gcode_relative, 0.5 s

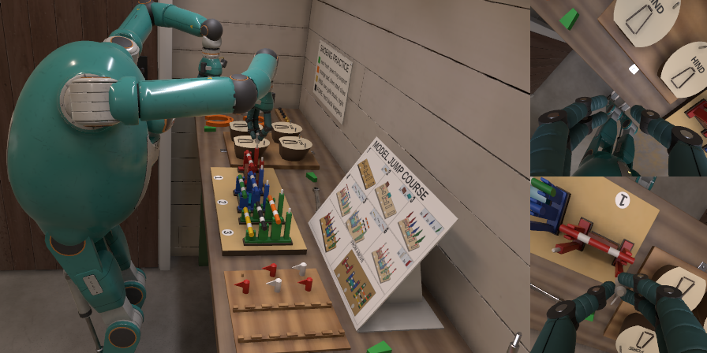R 458 109 148, -1 2 -100, -49 87 2, 3, tips 0 -12 145, 12 7 146, -12 9 147. L 316 332 189, 1 0 -100, 70 -72 1, 28, tips 0 23 145, 12 -22 146, -12 -22 147. Base. Camera 203 -1318 685, 18 89 -42, 98 -16 9

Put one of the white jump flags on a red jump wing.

T1 G91 G1 X0.0 Y-0.2 Z-10.8 A0.0 B0.2 C0.2 S0.0
T1 M100 (thumb) 0.0 -0.8 1.1
T2 G91 G1 X0.0 Y0.0 Z0.0 A0.0 B0.0 C0.0 S28.1
